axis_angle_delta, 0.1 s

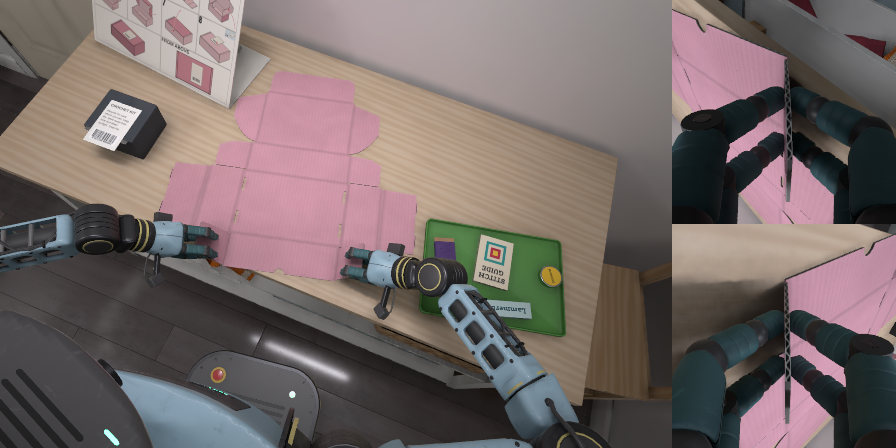R 414 -194 32, 15 67 -72, -9 74 67, 0, tips 19 -5 131, 19 9 131, -19 9 131, -19 -5 131. L 380 100 33, 29 -63 -72, -8 74 -67, 0, tips 19 9 130, 19 -5 131, -19 -5 130, -19 9 130. Base. Camera 154 -176 862, 38 4 -92, 24 -97 6

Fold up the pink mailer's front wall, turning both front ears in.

right position: 0.1 -0.1 0.0; rotation: 0.38 0.92 0.00 2.3; thumb: 0.0 1.0 -0.6; index: 0.0 -1.6 -0.9; middle: 0.0 -1.6 -0.9; ring: 0.0 1.6 -1.0
left position: 0.1 0.1 0.1; rotation: -0.62 0.75 0.24 2.1; gripper: 0.1; thumb: 0.0 -0.8 -0.3; index: 0.0 1.4 -0.8; middle: 0.0 1.4 -0.7; ring: 0.0 -1.5 -0.7
base: 0.0 0.0 0.0
